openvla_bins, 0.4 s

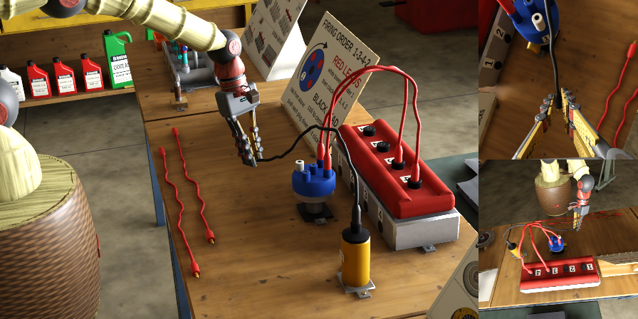R 33 -8 1859, 25 91 33, -81 38 -44, 15. Camera 951, -6 -88 -47

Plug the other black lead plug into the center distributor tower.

137 106 96 74 134 68 0
